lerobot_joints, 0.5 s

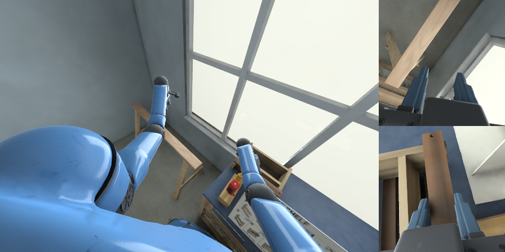R joints -17 40 39 -34 -106 126, 569 -186 986, -23 -63 -74, -94 34 1, 39. L joints 27 52 63 -1 -99 71, 678 523 1187, 24 13 -96, 96 12 25, 42. Torso joints 835. Base. Head 28 47. Camera 101 37 1761, 60 32 -73, 46 -89 0
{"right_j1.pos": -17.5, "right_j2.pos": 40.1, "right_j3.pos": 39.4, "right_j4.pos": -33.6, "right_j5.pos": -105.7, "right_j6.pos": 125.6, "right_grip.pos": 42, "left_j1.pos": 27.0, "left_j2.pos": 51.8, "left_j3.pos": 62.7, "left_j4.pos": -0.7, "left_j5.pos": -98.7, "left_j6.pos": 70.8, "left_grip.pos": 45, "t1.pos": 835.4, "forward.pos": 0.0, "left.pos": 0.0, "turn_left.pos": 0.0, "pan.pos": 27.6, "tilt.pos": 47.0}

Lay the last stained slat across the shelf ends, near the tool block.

{"right_j1.pos": -17.7, "right_j2.pos": 41.0, "right_j3.pos": 35.6, "right_j4.pos": -33.4, "right_j5.pos": -103.1, "right_j6.pos": 127.5, "right_grip.pos": 31, "left_j1.pos": 27.0, "left_j2.pos": 51.8, "left_j3.pos": 62.6, "left_j4.pos": -0.7, "left_j5.pos": -98.7, "left_j6.pos": 70.7, "left_grip.pos": 45, "t1.pos": 835.4, "forward.pos": 0.0, "left.pos": 0.1, "turn_left.pos": 0.0, "pan.pos": 27.5, "tilt.pos": 47.0}
